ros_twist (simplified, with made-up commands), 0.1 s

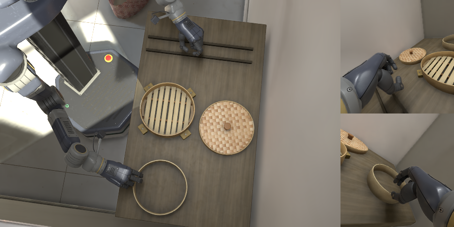R 550 -231 80, 48 13 -87, 84 23 50, 26, tips 15 26 124, 24 67 125, 6 67 125, -10 40 66, -22 39 59. L 430 264 137, 37 -35 -86, -93 -7 -37, 12, tips 17 -28 106, 18 -66 108, 6 -44 74, -10 -40 66, -21 -39 59. Base. Camera 707 -196 1463, -14 17 -98, 79 62 -1

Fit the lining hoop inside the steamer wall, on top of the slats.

right_twist: {linear: {x: -0.002, y: -0.003, z: -0.033}, angular: {x: 0.00, y: 0.00, z: 0.00}}
right_gripper: {position: 0.026}
right_thumb: {thumb_x: 0.000, thumb_y: 0.000, thumb_z: 0.000}
right_index: {index_x: 0.000, index_y: 0.000, index_z: 0.000}
right_middle: {middle_x: 0.000, middle_y: 0.000, middle_z: 0.000}
right_ring: {ring_x: 0.000, ring_y: 0.000, ring_z: 0.000}
right_little: {little_x: 0.000, little_y: 0.000, little_z: 0.000}
left_twist: {linear: {x: 0.000, y: 0.000, z: 0.000}, angular: {x: 0.00, y: 0.00, z: 0.00}}
left_gripper: {position: 0.012}
left_thumb: {thumb_x: 0.000, thumb_y: 0.000, thumb_z: 0.000}
left_index: {index_x: 0.000, index_y: 0.000, index_z: 0.000}
left_middle: {middle_x: 0.000, middle_y: 0.000, middle_z: 0.000}
left_ring: {ring_x: 0.000, ring_y: 0.000, ring_z: 0.000}
left_little: {little_x: 0.000, little_y: 0.000, little_z: 0.000}
cmd_vel: {linear: {x: 0.000, y: 0.000}, angular: {z: 0.00}}
